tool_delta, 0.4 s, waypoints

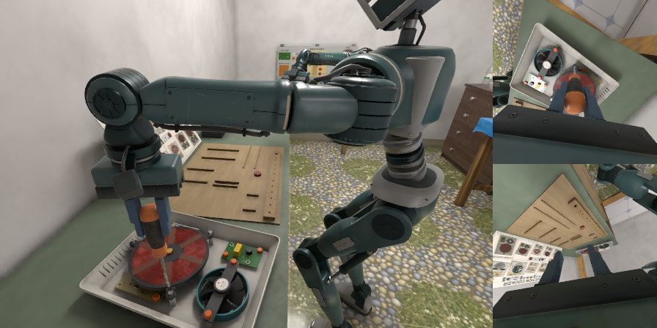R 176 253 1090, -41 70 -59, 83 1 -56, 46. L -153 277 307, 0 100 0, -100 0 -5, 29. Base. Camera 1275, 0 47 88, 100 1 0

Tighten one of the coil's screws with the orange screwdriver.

R500500500 L500498500500500391487
